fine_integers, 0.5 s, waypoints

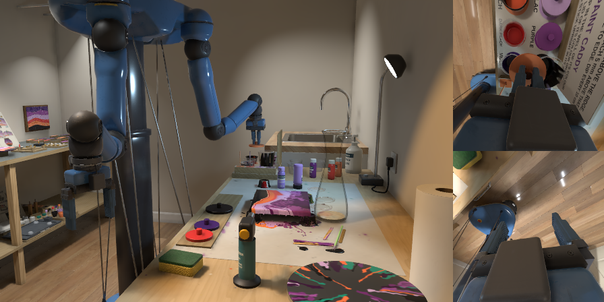R 363 -499 132, 0 0 -100, 1 -100 0, 94. L 100 650 178, -9 24 -97, 93 36 0, 16. Base. Camera 1138 -967 426, -60 78 -15, 79 61 -1
36306,-49871,13179,-31396,-84,-46,9400,10040,65049,17769,-16529,-24068,-2113,1558,0,0,0

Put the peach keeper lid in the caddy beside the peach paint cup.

36318,-49854,13181,-31403,-84,-43,9400,451,76012,13882,-13124,-25820,-1818,0,9,19,2
